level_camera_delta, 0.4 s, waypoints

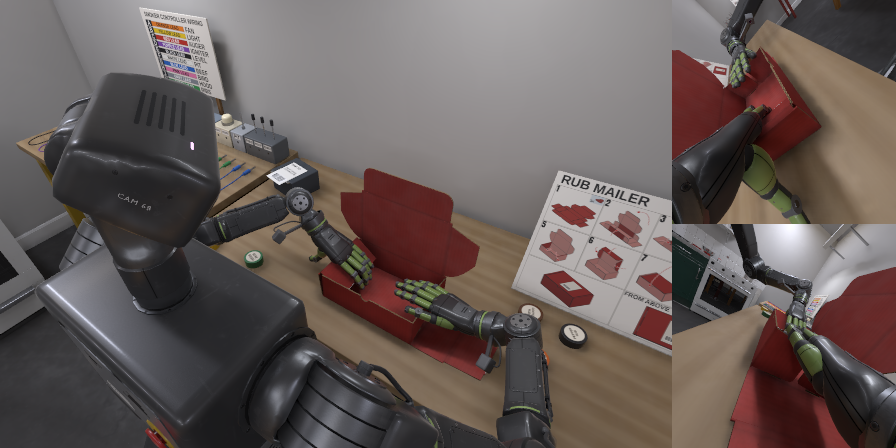R 154 789 573, -49 83 27, -61 -55 58, 28, tips 52 105 74, 27 144 97, 4 154 102, -18 145 97, -40 122 86. L -41 786 743, 4 100 6, -79 0 61, 96, tips 15 36 106, 21 -130 107, 4 -130 108, -13 -131 105, -31 -125 83. Base. Camera 797, -4 64 77, 100 6 0

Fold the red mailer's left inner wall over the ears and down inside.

R499513498498500499505t500495506i500499500m500500500r500500500l499499501 L499516503497500500500t500500500i500501500m500500500r500500500l500499500 B500500500
